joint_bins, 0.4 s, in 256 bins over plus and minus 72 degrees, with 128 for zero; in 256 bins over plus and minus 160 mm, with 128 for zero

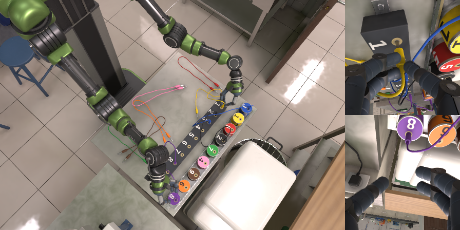R joints 4 43 67 -39 -67 -98, 837 -339 222, 53 -2 -85, -24 96 -17, 36, tips 0 -27 146, 12 26 147, -12 26 146. L joints 13 36 59 49 -62 153, 744 228 98, 5 -53 -85, 97 -19 18, 3, tips 0 10 146, 12 -11 146, -12 -9 147. Torso joints 623. Base. Camera 855 -362 1369, -21 26 -94, 76 65 1

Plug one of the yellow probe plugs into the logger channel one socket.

128 128 127 128 128 128 73 128 128 128 128 128 128 128 128 128 128 128 121 131 132 123 0 128 123 126 128 132 127 128 132 126 128 128 128 128
